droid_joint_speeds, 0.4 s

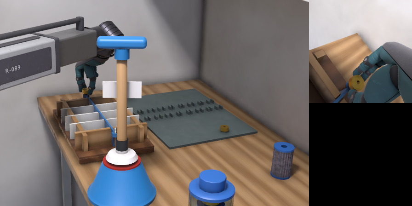R joints -37 89 138 36 -82 -80, 487 464 92, 0 -1 -100, -40 92 -1, 23, tips 15 26 122, 24 64 123, 7 64 123, -8 32 78, -18 32 71. Torso joints 622. Base. Camera 180 -1125 683, 30 88 -37, 95 -32 2

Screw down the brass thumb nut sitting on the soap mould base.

[-0.04, 0.00, -0.080, -0.14, 0.45, 0.65, 0.95, 0.003, 0.046, -0.014, -0.003, -0.010, -0.003, -0.002, -0.014, -0.008, 0.000, -0.001, -0.008, 0.002, -0.001, -0.009, 0.000, 0.000, 0.000, 0.000]
